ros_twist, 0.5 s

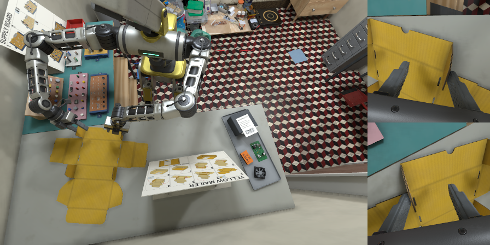R 456 -348 81, 19 39 -90, -17 92 37, 63. L 442 -159 80, 16 -36 -92, -2 93 -37, 64. Base. Camera 626 207 935, -32 -2 -95, -14 99 3

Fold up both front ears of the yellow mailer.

right_twist: {linear: {x: -0.007, y: 0.066, z: -0.044}, angular: {x: 0.29, y: 0.01, z: 0.06}}
right_gripper: {position: 0.045}
left_twist: {linear: {x: 0.004, y: -0.067, z: -0.043}, angular: {x: -0.29, y: -0.02, z: -0.04}}
left_gripper: {position: 0.045}
cmd_vel: {linear: {x: 0.000, y: 0.000}, angular: {z: 0.000}}
